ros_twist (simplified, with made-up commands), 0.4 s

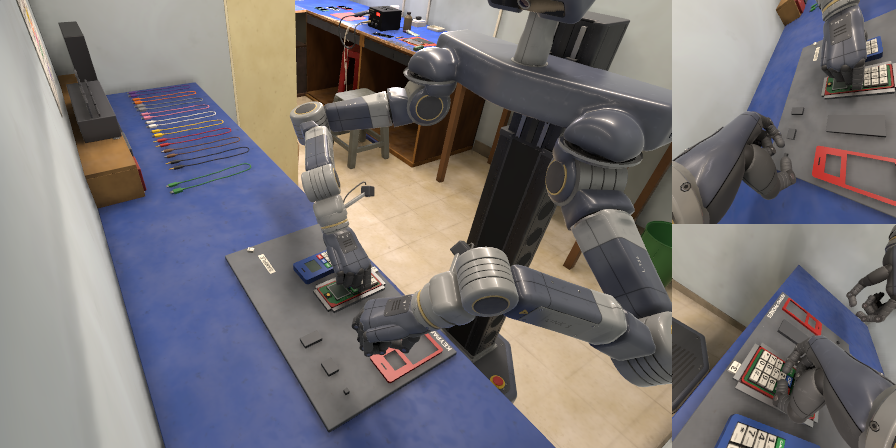R 417 1 21, -4 -1 -100, 1 100 -1, 4, tips 18 33 106, 18 59 108, 6 45 63, -10 42 56, -22 42 51. L 505 204 104, 0 0 -100, -65 76 0, 7, tips 18 -31 106, 18 -63 107, 7 -43 74, -10 -40 66, -22 -39 60. Base. Camera 805 496 673, -44 -66 -61, -85 53 4

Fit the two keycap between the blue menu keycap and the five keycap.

right_twist: {linear: {x: 0.000, y: 0.000, z: 0.000}, angular: {x: 0.00, y: 0.00, z: 0.00}}
right_gripper: {position: 0.003}
right_thumb: {thumb_x: -0.002, thumb_y: -0.014, thumb_z: 0.006}
right_index: {index_x: -0.001, index_y: 0.013, index_z: 0.007}
right_middle: {middle_x: 0.000, middle_y: 0.000, middle_z: 0.000}
right_ring: {ring_x: 0.000, ring_y: 0.000, ring_z: 0.000}
right_little: {little_x: 0.000, little_y: 0.000, little_z: 0.000}
left_twist: {linear: {x: 0.000, y: 0.000, z: 0.000}, angular: {x: 0.00, y: 0.00, z: 0.00}}
left_gripper: {position: 0.007}
left_thumb: {thumb_x: 0.000, thumb_y: 0.000, thumb_z: 0.000}
left_index: {index_x: 0.000, index_y: 0.000, index_z: 0.000}
left_middle: {middle_x: 0.000, middle_y: 0.000, middle_z: 0.000}
left_ring: {ring_x: 0.000, ring_y: 0.000, ring_z: 0.000}
left_little: {little_x: 0.000, little_y: 0.000, little_z: 0.000}
cmd_vel: {linear: {x: 0.000, y: 0.000}, angular: {z: 0.000}}
